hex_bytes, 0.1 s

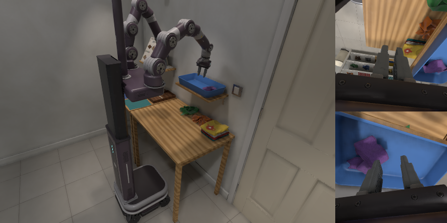R 278 479 1412, -4 98 19, -87 -13 47, 37. L -19 443 1471, 16 95 -26, 84 0 54, 14. Base. Camera 951, 1 50 86, 100 -2 0

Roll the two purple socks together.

8017E380A81081D70D93E800800800800800800D8A800800800
